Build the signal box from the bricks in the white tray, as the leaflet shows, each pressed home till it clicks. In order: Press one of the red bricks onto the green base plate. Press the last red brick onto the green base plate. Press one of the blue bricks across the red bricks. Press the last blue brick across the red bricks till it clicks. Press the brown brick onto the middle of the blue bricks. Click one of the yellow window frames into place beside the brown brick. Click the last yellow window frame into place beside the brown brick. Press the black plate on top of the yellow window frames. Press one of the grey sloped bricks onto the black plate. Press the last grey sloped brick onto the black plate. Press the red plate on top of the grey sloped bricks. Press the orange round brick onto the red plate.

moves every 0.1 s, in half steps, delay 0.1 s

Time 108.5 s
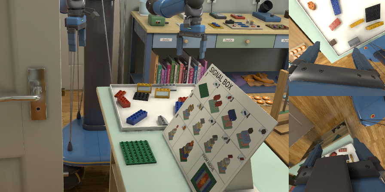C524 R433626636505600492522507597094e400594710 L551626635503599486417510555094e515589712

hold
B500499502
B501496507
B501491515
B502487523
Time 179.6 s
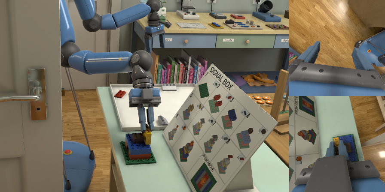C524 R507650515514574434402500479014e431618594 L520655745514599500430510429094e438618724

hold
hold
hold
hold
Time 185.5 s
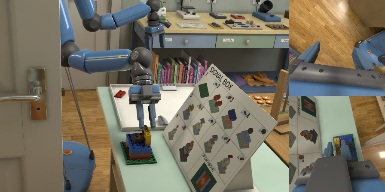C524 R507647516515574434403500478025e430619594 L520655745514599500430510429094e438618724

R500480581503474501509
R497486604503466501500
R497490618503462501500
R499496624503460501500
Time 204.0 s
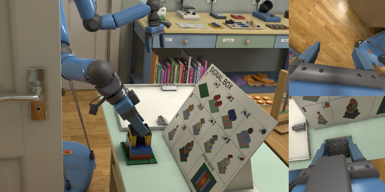C524 R503649516558580513521500402070e427615576 L520655745514599500430510429094e438618724

hold
hold
hold
R498484501
R500466504500504500500
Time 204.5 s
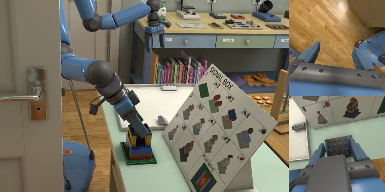C524 R503649516558581513521500402074e427614576 L520655745514599500430510429094e438618724

R510456515501514497500
R517454530501528497472
R527462547499546498500
R535474563501558497500
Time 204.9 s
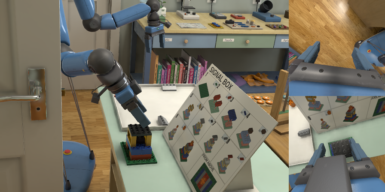C524 R505641520560580506510500400074e426616579 L520655745514599500430510429094e438618724

R537486569500566496500
R537496569500568496500
R535506570500568496500
R534514571498570497500
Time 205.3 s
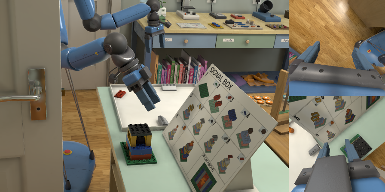C524 R513637535557578476462500407046e422621595 L520655745514599500430510429094e438618724

R531524570498570497500
R531534570498568497500
R530544569496566498500
R525554565496562498500
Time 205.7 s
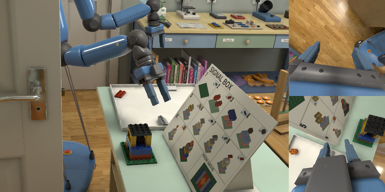C524 R520642551539576449421500439046e424621603 L520655745514599500430510429094e438618724

R519562552496548498500
R511562536499534498500
R505552518499518498500
R502538506500508500500
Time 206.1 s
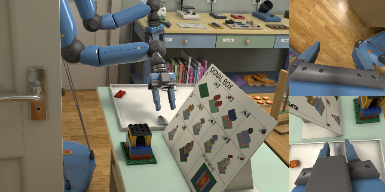C524 R525655563518574436404500473046e435618606 L520655745514599500430510429094e438618724

R499520503
hold
hold
hold
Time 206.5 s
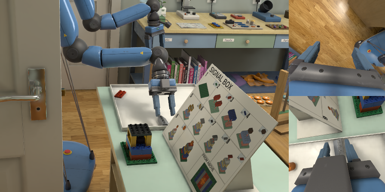C524 R525660564516574435403500476046e436618607 L520655745514599500430510429094e438618724

R499504498
R499510498499500498500
R500514500
R500516500
R500520500
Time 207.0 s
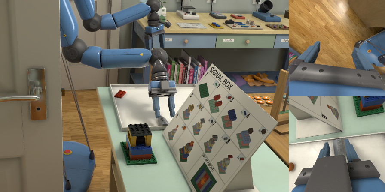C524 R525662564516574435403500476046e436618607 L520655745514599500430510429094e438618724

R500524500
R500520500
R500516500
hold
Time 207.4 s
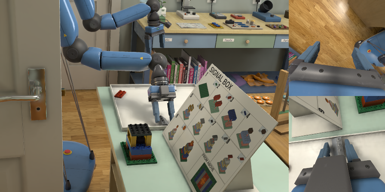C524 R525667563516574435403500476046e436618607 L520655745514599500430510429094e438618724

hold
R500500500500498500460
R500500500500498500460
R500500500500500500460
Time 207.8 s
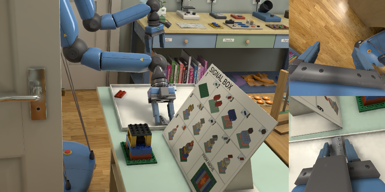C524 R525668564517574435403500476046e436618607 L520655745514599500430510429094e438618724

hold
R500498500500500500460
R500498500500500500469
hold
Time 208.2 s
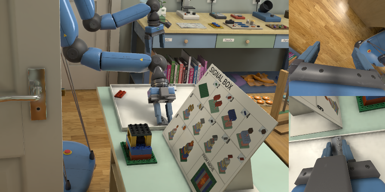C524 R525668563517574435403500476031e436618607 L520655745514599500430510429094e438618724

hold
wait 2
R498486504
R496472509
R495472515500502500500
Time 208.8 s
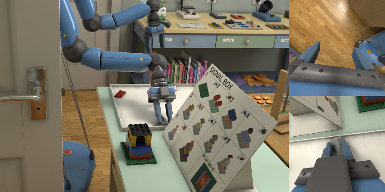C524 R525667564517574435403500476031e435618607 L520655745514599500430510429094e438618724

R497480521500504500500
R494492535500508500500
R491502549500510500500
R492510543501508502500
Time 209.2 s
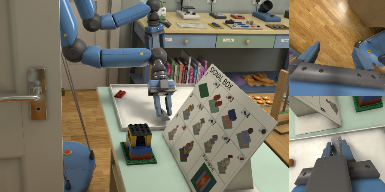C524 R524663569515574434402500479031e435618608 L520655745514599500430510429094e438618724

R497518528503506501500
R499524513
R499524503
R499514498
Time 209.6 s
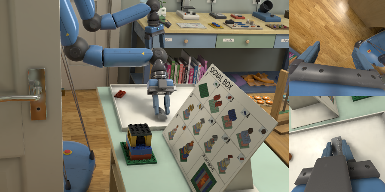C524 R523667576511574434401500483031e436618610 L520655745514599500430510429094e438618724

hold
hold
R500500500500500500513
hold
hold
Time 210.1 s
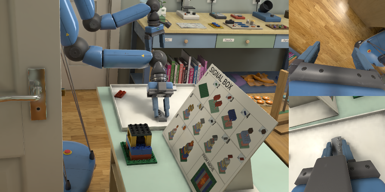C524 R523668576511575434401500483031e436618610 L520655745514599500430510429094e438618724

hold
hold
hold
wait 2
R500484500
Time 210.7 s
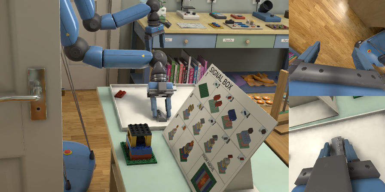C524 R523668576511575434401500483044e436618610 L520655745514599500430510429094e438618724

R500468500
R498466501500498500500
R500470500500494500500
R500480500498482501500
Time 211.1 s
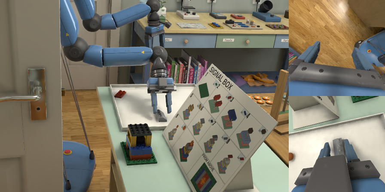C524 R523663576512575435402501482044e436618610 L520655745514599500430510429094e438618724

R502492499498466501539
R502498499500448500500
R502498499500436500500
R503496501499432498500
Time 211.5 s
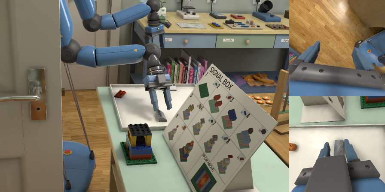C524 R523661576528575439409500458051e427621609 L520655745514599500430510429094e438618724

R501498502502430499500
R500500504500430500500
R500498504499430498500
R499498506500430500500
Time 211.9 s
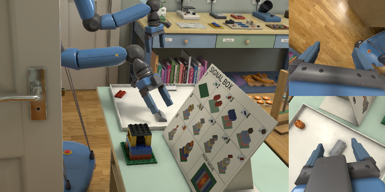C524 R523660576555575462443500418083e412623608 L520655745514599500430510429094e438618724

R497498507500430500500
R495500508499434498500
R495500508499440498500
R497500507500454500500
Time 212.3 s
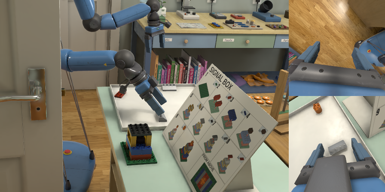C524 R523660577567574495492500400083e409623608 L520655745514599500430510429094e438618724

R498500504500470500500
R499502503500486500500
hold
hold
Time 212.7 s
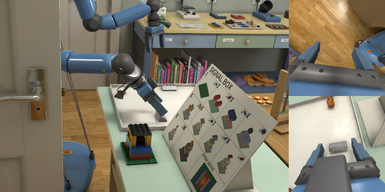C524 R522660578566574511516500401083e411623606 L520655745514599500430510429094e438618724

hold
R503506501
R504514500
R507522500
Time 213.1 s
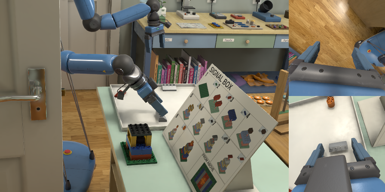C524 R523661578566574511516500401083e411623606 L520655745514599500430510429094e438618724

R508524502
R508520502
R506516501500500500460
R503510501500500500460
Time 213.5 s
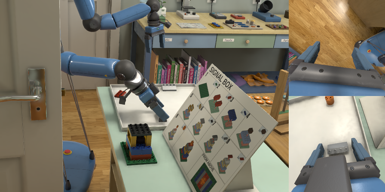C524 R524666579566574511516500401083e413623605 L520655745514599500430510429094e438618724

R500504500500500500460
R500500500
R500500500500500500460
R500500500500500500460
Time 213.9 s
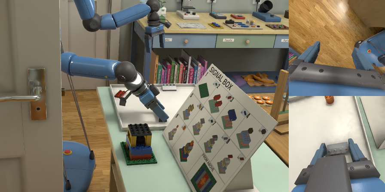C524 R525667579566574511516500401063e413623605 L520655745514599500430510429094e438618724

R500500500500500500490
R500500500500500500490
R500500500500500500490
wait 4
R500484500
R498466497
R496446486500508500500
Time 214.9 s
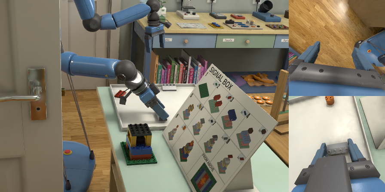C524 R525665579566574511516500401062e413623605 L520655745514599500430510429094e438618724

R493432471500518500500
R486428445498534501500
R479430419500550500500
R474440403500560500500
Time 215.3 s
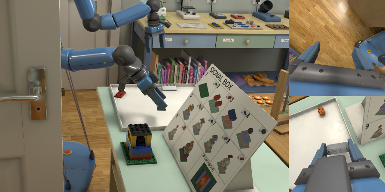C524 R522650569567574498497500400062e413623605 L520655745514599500430510429094e438618724

R468452395500564500500
R466462391498568501500
R465472389498570501500
R463480391498568501500
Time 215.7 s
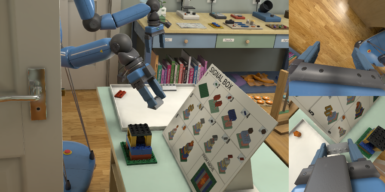C524 R515640546558574466449500414062e415622603 L520655745514599500430510429094e438618724

R463486393500568500500
R462492396500568500500
R464498402498564501500
R469506418498554501500
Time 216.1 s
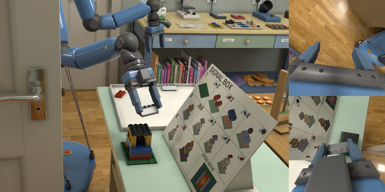C524 R507637522534574442413501450062e423621598 L520655745514599500430510429094e438618724

R475514435498542501500
R483518459498528501500
R490520478500516500500
R495518492
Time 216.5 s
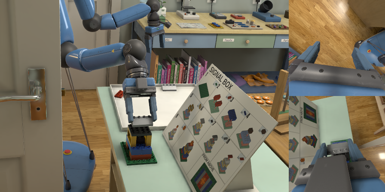C524 R503640510516574434403500477062e430618592 L520655745514599500430510429094e438618724

R499512498
hold
hold
hold
R500504500
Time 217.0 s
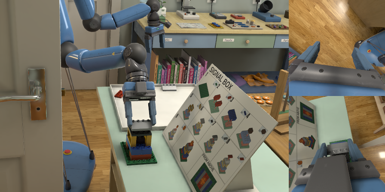C524 R502643509515574434402500478062e430618592 L520655745514599500430510429094e438618724

R501508502500502500500
R499506503
R500504500
R500508500
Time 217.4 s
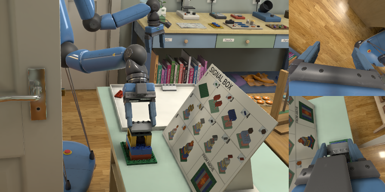C524 R502644509514574434402500479062e430618592 L520655745514599500430510429094e438618724

R500508500
R498510501
R498514501503500501500
R500522500504500502500
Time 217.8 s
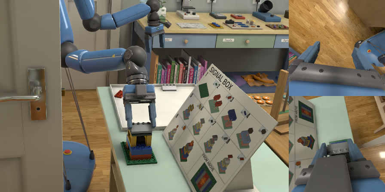C524 R502645509515574434402501479062e429618592 L520655745514599500430510429094e438618724

R499530498505500504500
R499534498507500503500
R497540499
R497542499
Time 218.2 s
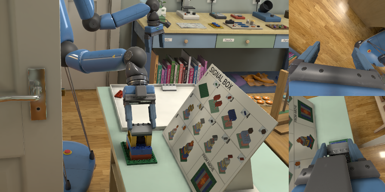C524 R503646509515574434402501479062e430618592 L520655746515599499430510429094e438618724

hold
hold
R497524499504500502500
R498506501503500501511
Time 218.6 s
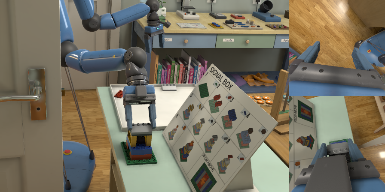C524 R503646509514574434402500479062e430618592 L520655746514599499430510429094e438618724

R499502498
hold
R498502501
hold
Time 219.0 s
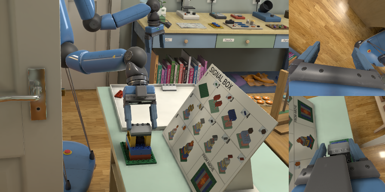C524 R503646509514574434402500479073e430619592 L520655745514599500430510429094e438618724

hold
hold
hold
R500502500500500500513
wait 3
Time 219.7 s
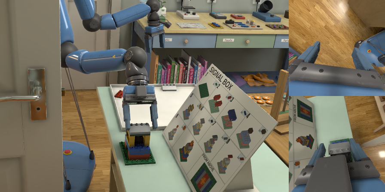C524 R502646510514574435402500479073e430618592 L520655745514599500430510429094e438618724

hold
hold
hold
hold
R500484500
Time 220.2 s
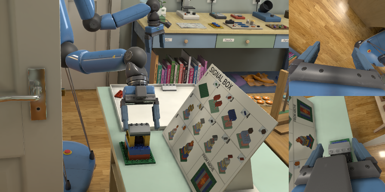C524 R502646509514574435402500479086e430618592 L520655745514599500430510429094e438618724

R499468503
R504462514
R509466532
R519476564
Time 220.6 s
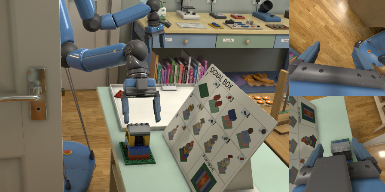C524 R503640512514574435402500479086e430618592 L520655745514599500430510429094e438618724

R528484592500500500496
R533492612
R534496620
R536500624
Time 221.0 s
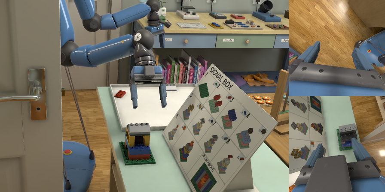C524 R509637533514574435402500479082e430619598 L520655745514599500430510429094e438618724

R536506624
R535510625508500502500
R534512628517500504500
R535516629529500505500
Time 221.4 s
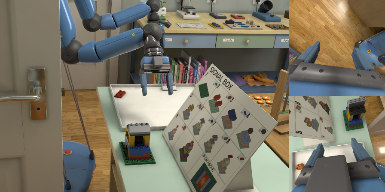C524 R517638561514577437402500479082e433619605 L520655745514599500430510429094e438618724

R535520632540500507500
R533522633550500508500
R532524636560502509500
R532526636567502512500
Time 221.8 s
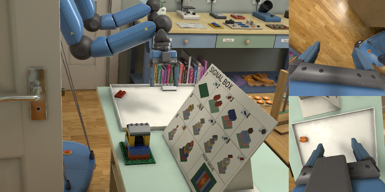C524 R524642591509593465402502480082e442616609 L520655745514599500430510429094e438618724

R530526635570500512500
R527526632572502513500
R526524626575502514500
R523526618574502512500
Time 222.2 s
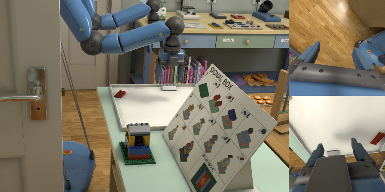C524 R530649621498599516402501482082e452610610 L520655745514599500430510429094e438618724

R521530610570502512500
R517532594561502511500
R513530572548504508500
R507530548529504505500
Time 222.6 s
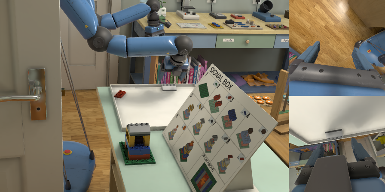C524 R533656643489580559402500483082e459606609 L520655745514599500430510429094e438618724

R504526528515502502500
R502514511
R501504502503500498500
hold
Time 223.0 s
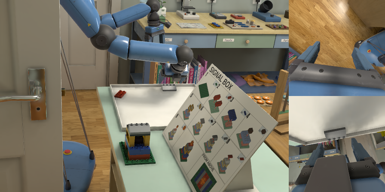C524 R534660649489573567401500484082e462604609 L520655745514599500430510429094e438618724

hold
R499508503
R499516506
R498520508
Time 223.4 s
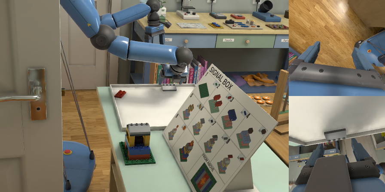C524 R534662649489573568401500483082e462604609 L520655745514599500430510429094e438618724

R498524508
R498522508
R499516506500500500460
R499510503500500500460
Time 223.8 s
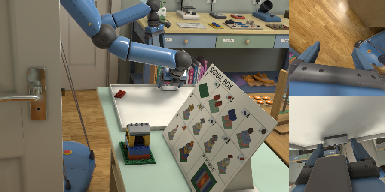C524 R533666651489573568401500483082e463603610 L520655745514599500430510429094e438618724

R500504500500500500460
hold
R500500500500500500460
R500498500500500500490
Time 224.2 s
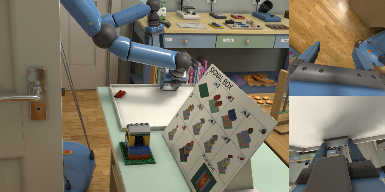C524 R533668651489573568401500483063e463603610 L520655745514599500430510429094e438618724

R500498500500500500490
R500500500500500500490
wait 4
R500482500
R500464496498498497500
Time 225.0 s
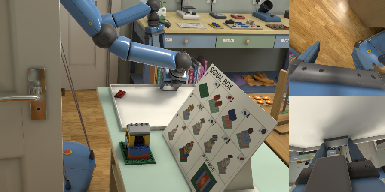C524 R533668651489573568401500483063e463603610 L520655745514599500430510429094e438618724

R499454484494490490500
R501448468490478480500
R505448452485464469500
R505456437478454462500
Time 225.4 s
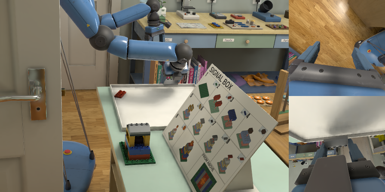C524 R534658647490577563403508475063e460605609 L520655745514599500430510429094e438618724

R504466431475448461500
R504472431475444464500
R502474430475444468500
R503478427474442471500
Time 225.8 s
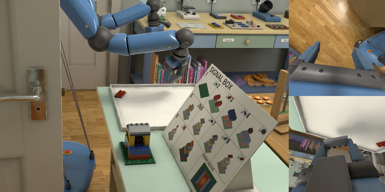C524 R535650633493589545426526438063e459606608 L520655745514599500430510429094e438618724

R501480428474440474500
R500482429473440477500
R499484427471438481500
R496484427470438483500
